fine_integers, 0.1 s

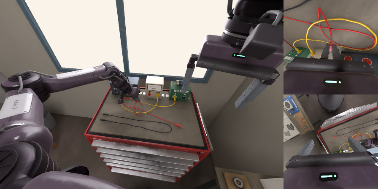R 374 -32 407, 0 0 -100, 0 100 0, 110. L 578 279 63, 36 -28 -89, 5 96 -29, 11. Base. Camera 130 37 589, 66 31 -69, 42 -91 0
37449,-3152,40687,12,-31396,26,11000,57839,27872,6290,-16,27378,-4134,1073,0,0,0

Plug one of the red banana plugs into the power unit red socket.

37485,-3157,40691,5,-31386,15,11000,58782,31219,5669,-2806,26955,-3948,0,-14,1,-1
